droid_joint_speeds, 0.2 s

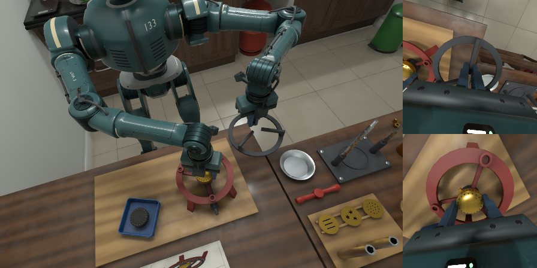R joints 86 -10 -91 50 -94 87 -91, 519 93 845, 1 -1 -100, 48 88 0, 57. L joints 85 63 -79 110 91 -98 48, 424 294 912, -1 1 -100, -2 100 1, 8. Torso joints 315. Base. Camera 797 62 1491, -55 9 -83, 28 96 -9

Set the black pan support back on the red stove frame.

[0.02, 0.00, 0.01, 0.01, 0.01, 0.01, 0.01, 0.60, 0.00, 0.00, 0.00, 0.01, 0.00, 0.00, 0.00, 1.00, 0.000, 0.000, 0.000, 0.00]
